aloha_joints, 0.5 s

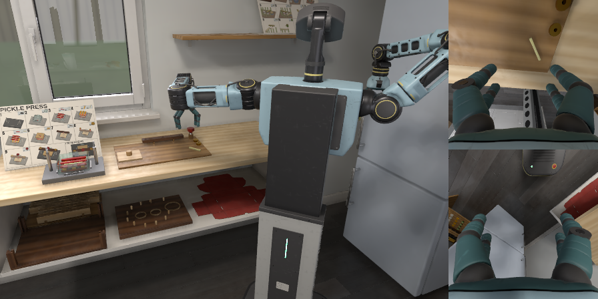R joints -7 136 28 126 -43 76 134, 348 -218 317, 0 0 -100, 0 100 0, 112, tips 19 -66 131, 19 66 131, -19 66 131, -19 -66 131. L joints 111 107 -106 85 -93 100 -61, 278 621 156, -9 -9 -99, 76 -65 -1, 83, tips 18 50 131, 19 -49 131, -19 -49 131, -19 49 131. Torso joints 749. Base. Camera -1074 -136 656, 85 35 -38, 38 -92 1
[1.931, 1.863, -1.853, 1.491, -1.625, 1.744, -1.065, 0.74, 0.018, 0.050, 0.131, 0.019, -0.049, 0.131, -0.019, -0.049, 0.131, -0.019, 0.049, 0.131, -0.114, 2.381, 0.487, 2.196, -0.744, 1.326, 2.345, 1.00, 0.019, -0.066, 0.131, 0.019, 0.066, 0.131, -0.019, 0.066, 0.131, -0.019, -0.066, 0.131, 0.749, 0.000, 0.000, 0.000]

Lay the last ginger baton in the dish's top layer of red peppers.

[1.937, 1.963, -1.878, 1.666, -1.719, 1.618, -0.175, 0.74, 0.018, 0.050, 0.131, 0.019, -0.050, 0.131, -0.019, -0.050, 0.131, -0.019, 0.050, 0.131, -0.116, 2.382, 0.488, 2.195, -0.745, 1.324, 2.345, 1.00, 0.019, -0.066, 0.131, 0.019, 0.066, 0.131, -0.019, 0.066, 0.131, -0.019, -0.066, 0.131, 0.750, 0.000, 0.000, 0.000]
